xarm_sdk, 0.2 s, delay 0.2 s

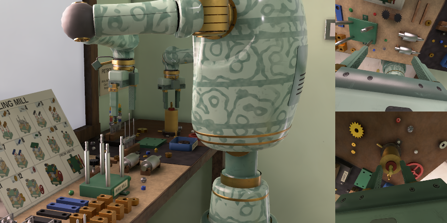R 420 -480 127, -1 0 -100, -64 -77 0, 44. L 346 118 220, 1 1 -100, 2 -100 -1, 110. Base. Camera -319 1424 491, 36 -91 -19, -93 -37 1
right.set_servo_cartesian([420.3, -479.8, 127.3, 179.9, 0.4, -40.0])
right.set_gripper_position(339)
left.set_servo_cartesian([345.8, 117.7, 220.3, -179.5, -0.4, 1.0])
left.set_gripper_position(850)
base.move(0.0, 0.0, 0.0)

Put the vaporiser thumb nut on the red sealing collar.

right.set_servo_cartesian([415.8, -485.4, 172.9, 179.9, 0.3, -40.0])
right.set_gripper_position(316)
left.set_servo_cartesian([345.7, 117.8, 220.4, -179.5, -0.4, 1.0])
base.move(0.0, 0.1, 0.0)
